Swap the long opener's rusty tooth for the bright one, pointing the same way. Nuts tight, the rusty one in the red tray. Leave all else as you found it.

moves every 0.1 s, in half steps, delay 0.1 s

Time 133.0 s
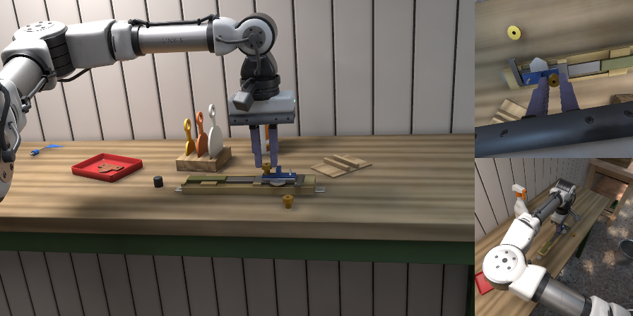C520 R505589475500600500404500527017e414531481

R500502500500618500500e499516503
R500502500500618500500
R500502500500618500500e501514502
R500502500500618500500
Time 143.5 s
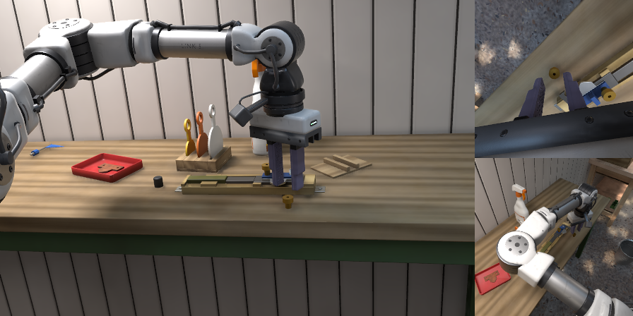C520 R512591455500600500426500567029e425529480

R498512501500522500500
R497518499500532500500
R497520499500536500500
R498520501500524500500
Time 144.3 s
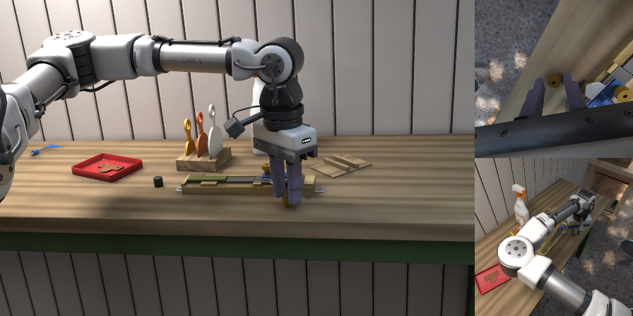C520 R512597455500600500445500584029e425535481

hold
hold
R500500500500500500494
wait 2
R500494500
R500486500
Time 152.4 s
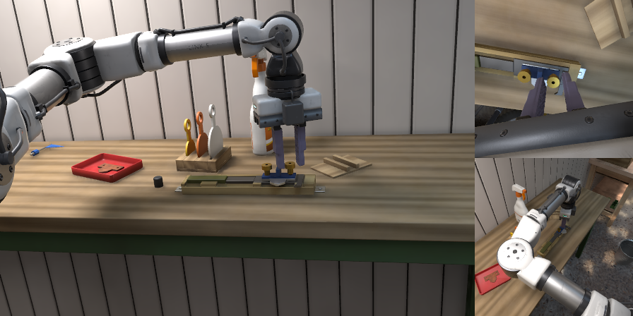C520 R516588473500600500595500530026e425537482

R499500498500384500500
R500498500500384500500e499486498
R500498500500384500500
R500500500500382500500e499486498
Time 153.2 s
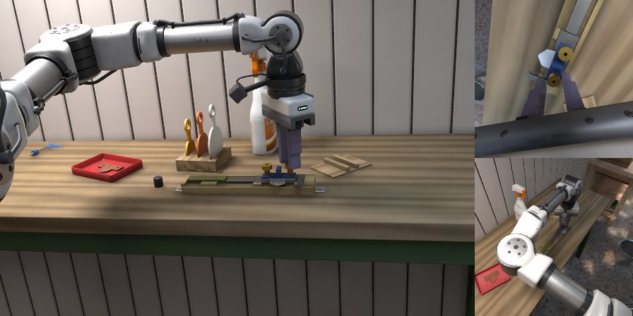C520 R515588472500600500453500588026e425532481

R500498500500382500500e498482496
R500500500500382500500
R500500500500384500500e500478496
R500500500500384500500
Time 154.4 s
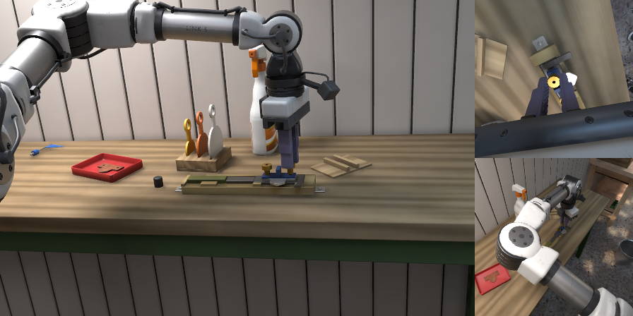C520 R515588472500600500456500410017e425520478

R500500500500500500493
hold
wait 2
R500500500500548500500e496506502
R500500500500598500500
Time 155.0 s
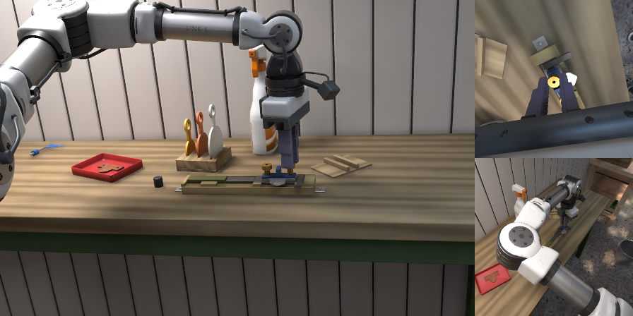C520 R515588472500600500453500412017e425520478

R500500500500616500500e501522506
R500500500500616500500
R500500500500618500500e496522506
R500500500500618500500
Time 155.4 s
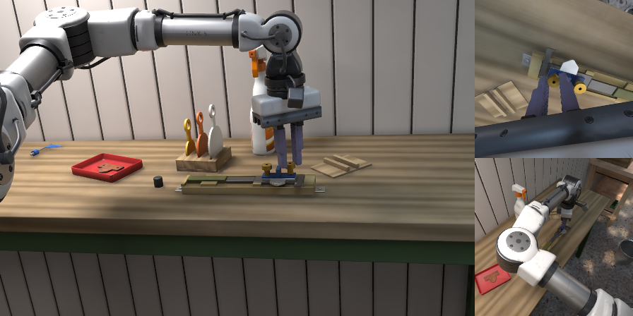C520 R515588472500600500402500479017e425525479

R500500500500618500500e500520504
R500500500500618500500
R500500500500618500500e503516503
R500500500500616500500
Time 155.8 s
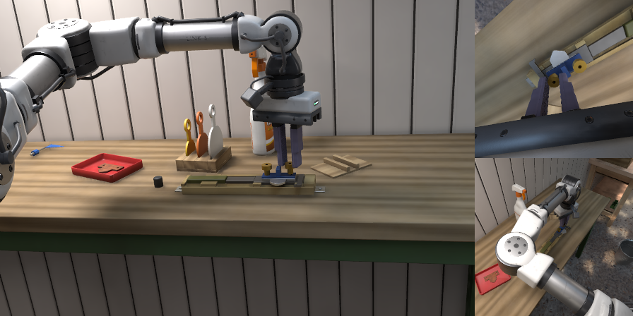C520 R515588472500600500422500562017e425530481

R500500500500616500500e499514503
R502500499500618500500
R502500499500618500500e501514502
R500500500500618500500
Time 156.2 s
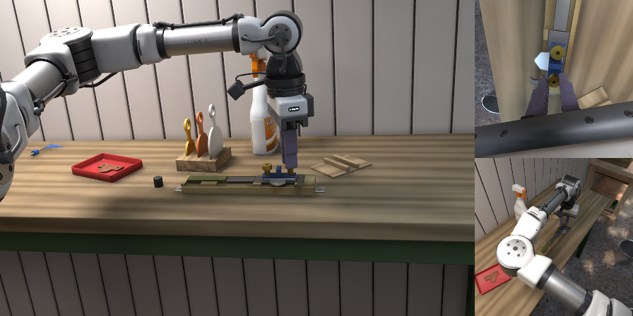C520 R515588473500600500498500600017e425533481

R500500500500618500500e501514502
R500500500499618498500e496510502
R501500497499618498500
R501500497500616500500e503512501
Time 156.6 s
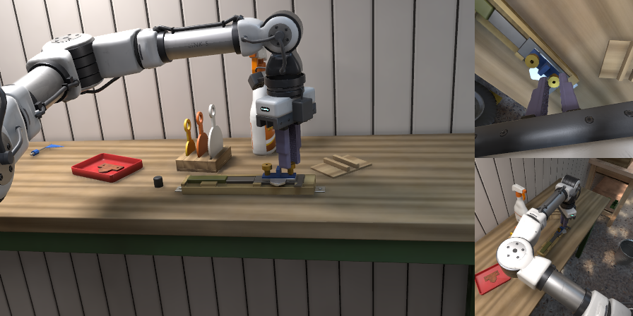C520 R515588473500600500576500565017e425536481

R500500500500618500500
R500500500500618500500e498506501
R499500498500618500500
R499500498500618500500e498508501
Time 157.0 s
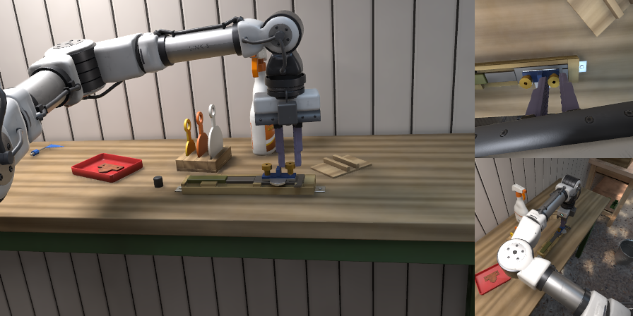C520 R515588473500600500598500482017e426538482

R499500498500618500500
R499502498500616500500e498508501
R499502498498616501500
R499500498498610501510e498508501
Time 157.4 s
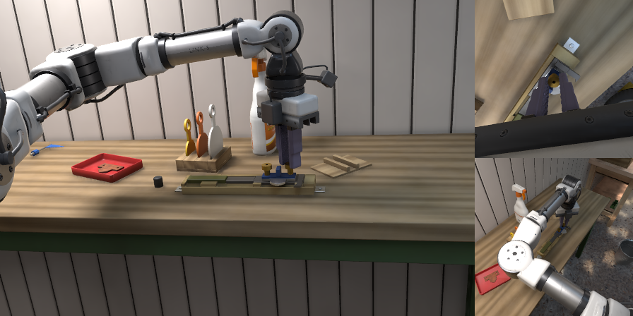C520 R515588473500600501549501413017e426540482

R499500498498570501509
hold
hold
R500500500500500500500
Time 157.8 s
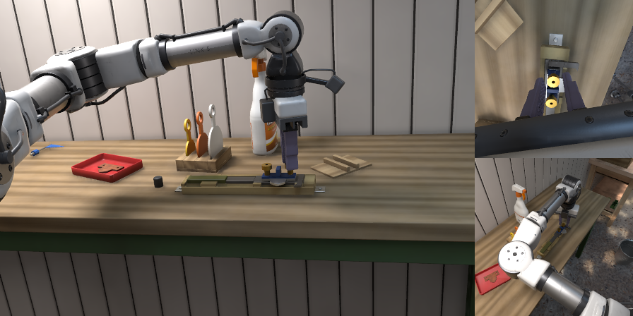C520 R515588472500600500509500400026e426541482

hold
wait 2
R500500500500450500500e496492500
R500500500500402500500
R498500501500384500500e496492500
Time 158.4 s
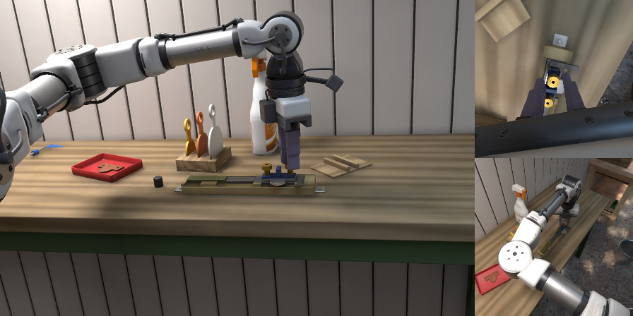C520 R515588472500600500534500406026e426541482

R500500500500384500500
R500500500500384500500e496492500
R500500500500384500500
R500500500500382500500e496492500
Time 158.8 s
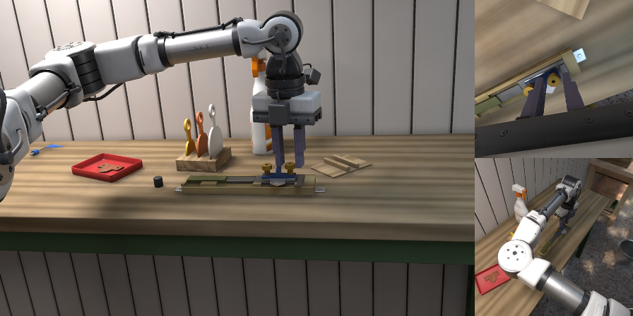C520 R515588472500600500594500465026e425539482

R500500500500382500500e497486499
R500500500500384500500
R500500500500384500500e497488499
R500500500500382500500
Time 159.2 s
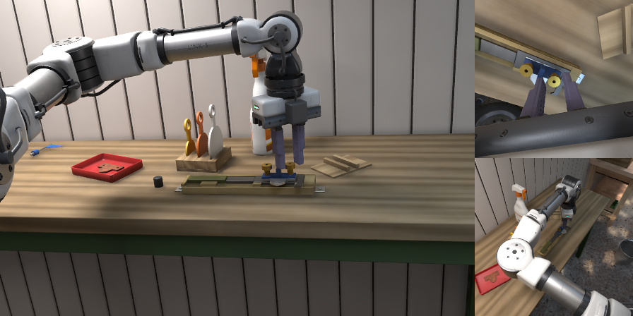C520 R515588472500600500587500550026e425537482

R500500500500382500500e499486498
R500500500500384500500
R500500500500384500500e499486498
R500500500498384501500
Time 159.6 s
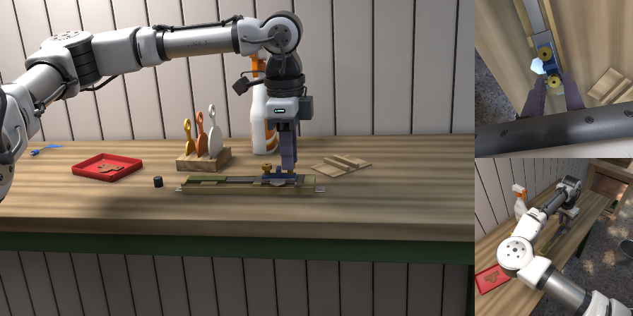C520 R515588472500600500517500599026e425535481

R500500500498382501500e501484497
R500500500500382500500
R500498500500384500500e498480496
R500500500500384500500
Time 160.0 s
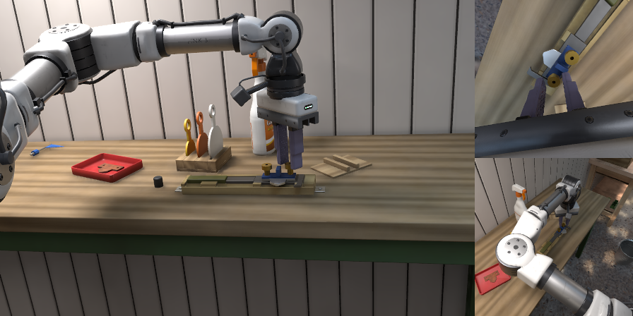C520 R515589472500600500435500576026e425532481

R501500502500382500500e498480496
R502500499500382500500
R500500500500384500500e500478496
R500500500500384500500
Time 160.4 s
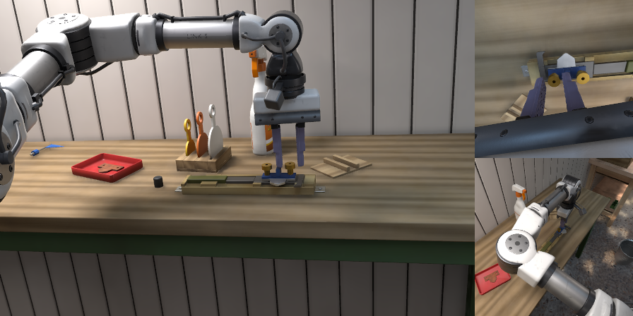C520 R515588472500600500400500498026e425527480

R500498500500384500500e499476494
R500500500500384500500
R500500500500390500485e501476493
R500500500499428498500
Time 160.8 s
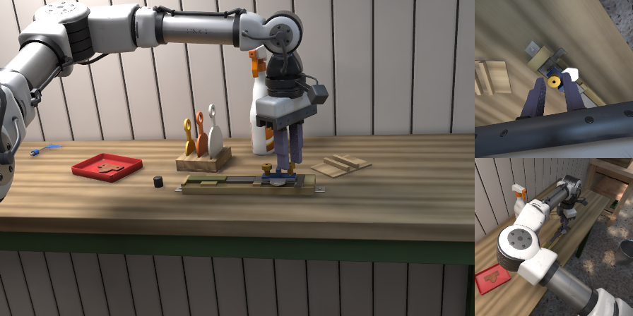C520 R515588472500600500437500422026e425523479

R500500500499470498500
R500500500500492500500
R500500500
hold
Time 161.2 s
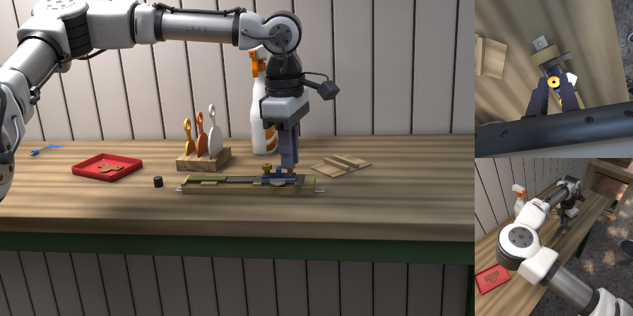C520 R515589472500600500457500410017e425520478

R500500500500500500493
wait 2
R500500500500550500500
R500500500500598500500e496520506
R500500500500616500500
R500500500500616500500e498520505
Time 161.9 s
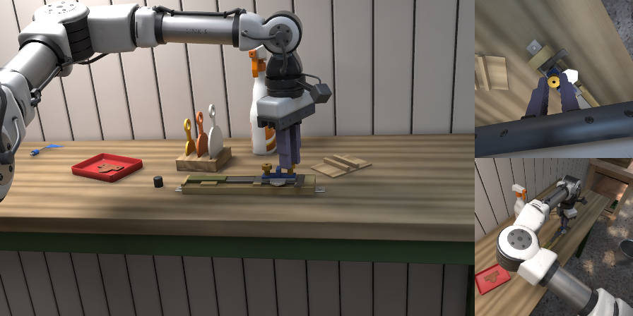C520 R515589472500600500428500431017e425523479

R500500500500618500500
R500500500500618500500e500520504
R500500500500618500500
R500500500500618500500e502518504
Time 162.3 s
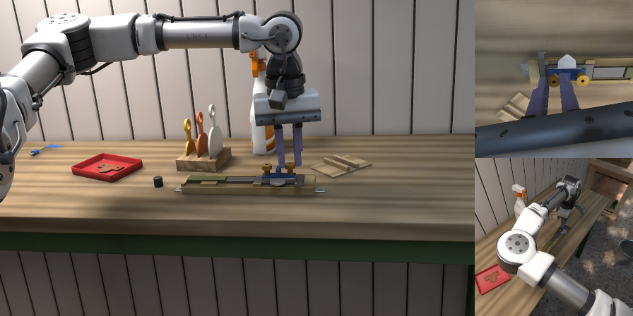C520 R515589472500600500401500512017e425528480

R500500500500618500500
R500500500500616500500e499514503
R500500500500616500500
R500500500500618500500e499514503
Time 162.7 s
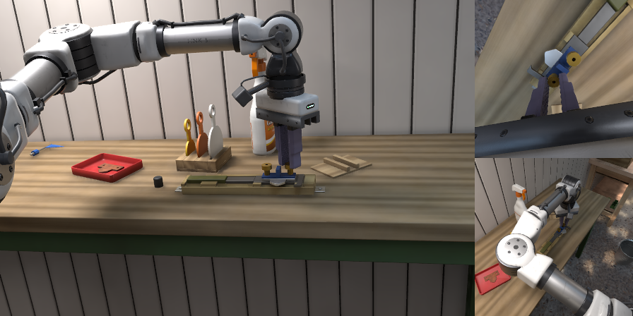C520 R515589473500600500455500589017e425533481

R500500500500618500500
R500500500500618500500e501514502
R500500500500618500500e498508501
R500500500500618500500
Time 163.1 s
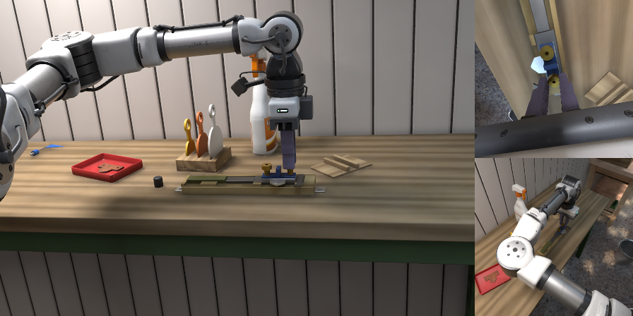C520 R515589473500600500531500595017e425535481

R500500500500618500500e503510501
R500500500500618500500
R500500500500616500500e503512501
R499500498500616500500e498506501
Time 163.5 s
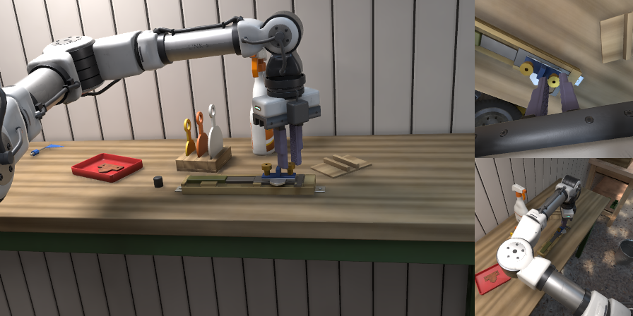C520 R515589473500600500593500536017e425537482

R499500498500618500500
R500500500500618500500e498510501
R500500500498618501500
R500500500500618500500e504506500
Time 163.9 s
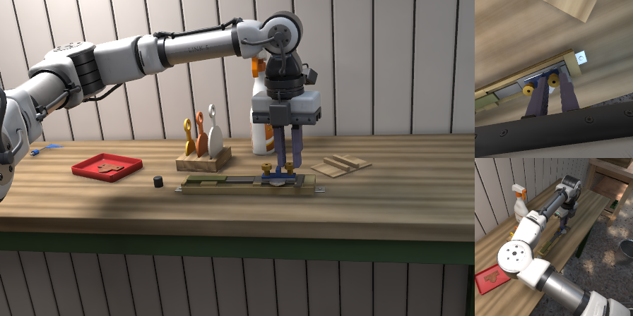C520 R515589473500600500587500451017e425540482

R500500500500618500500
R500500500500608500510e498508501
R500500500500568500508
hold
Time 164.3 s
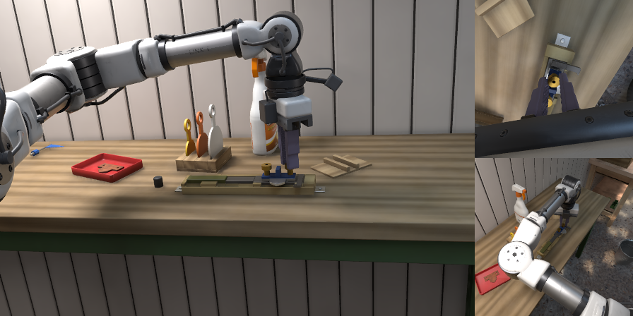C520 R515589473500600500520500402017e426541482

R500500500500504500500
hold
hold
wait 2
R500500500500452500500e502492499
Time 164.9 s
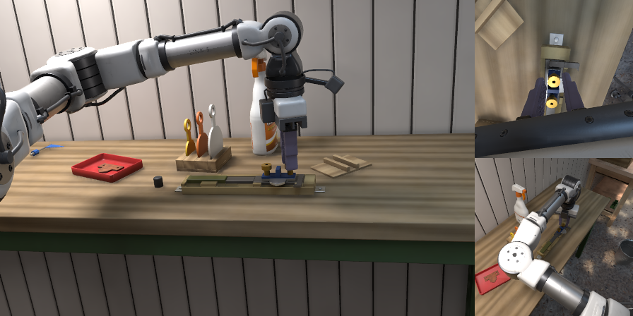C520 R515589473500600500509500400025e426542482

R500500500500402500500
R500500500500384500500e496492500
R500500500500384500500
R500500500500384500500e496490500
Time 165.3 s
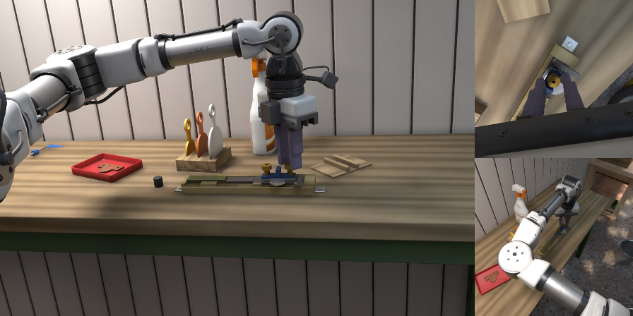C520 R515589473500600500562500421025e426540482

R500502500500382500500
R500500500500382500500e502490499
R500500500500384500500
R500500500500384500500e497488499
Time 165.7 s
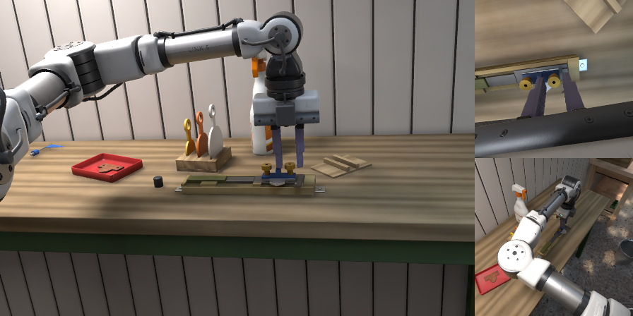C520 R515589473500600500600500498025e425539482

R500500500500382500500
R500498500500382500500e499484498
R500500500500384500500
R500500500500384500500e499486498
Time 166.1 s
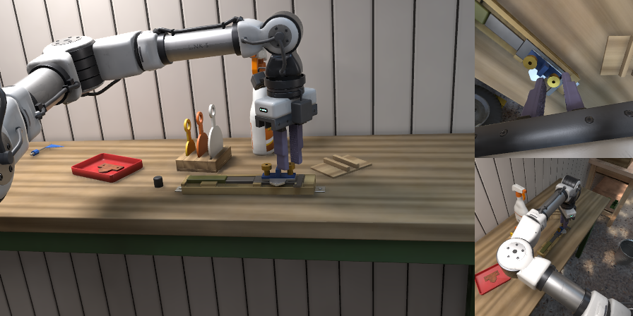C520 R515589473500600500566500576025e425536481

R500500500500382500500
R500500500500382500500e499484498
R500500500500384500500
R500500500500384500500e501484497
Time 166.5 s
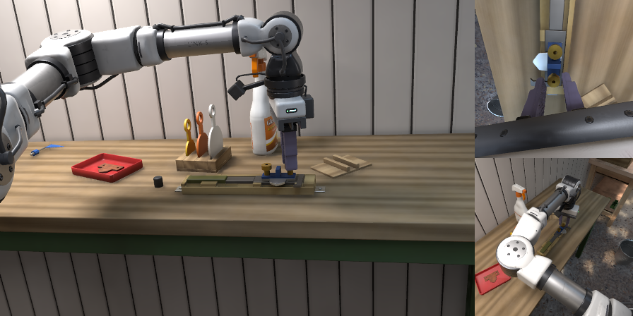C520 R515589473500600500484500599025e425533481

R500500500500384500500
R500500500499382498500e498480496
R500500500499382498500
R500498500500384500500e500480496
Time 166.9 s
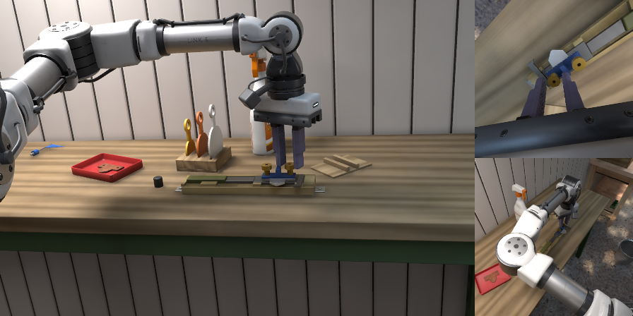C520 R515589473500600500414500550025e425530481

R500500500500384500500
R500500500500384500500e500480496
R500500500500382500500e499474494
R500498500500382500500
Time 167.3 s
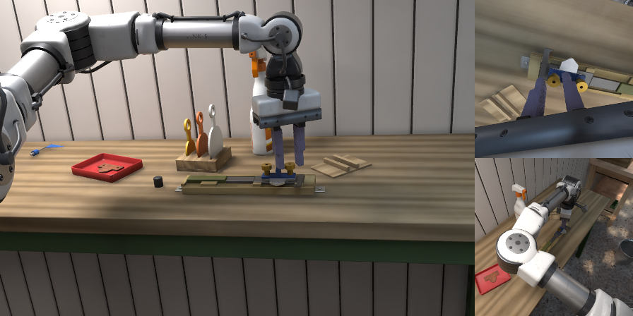C520 R515589473500600500406500466025e425526480

R500500500499390498486e499478494
R500500500499430498500
R499500498500470500500
hold
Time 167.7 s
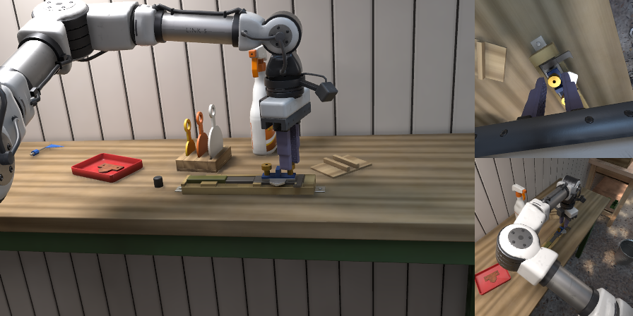C520 R515589473500600500454500411018e425521478

hold
R500500500500500500493
R500500500500500500504
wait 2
R500500500500550500500
R500500500500598500500e501520506
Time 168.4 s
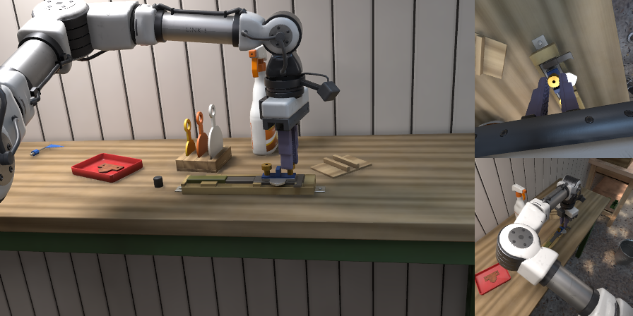C520 R515589472500600500457500410017e425521478

R500500500500616500500
R500500500500618500500e498520505
R500500500498618501500
R500500500500616500500e500520504
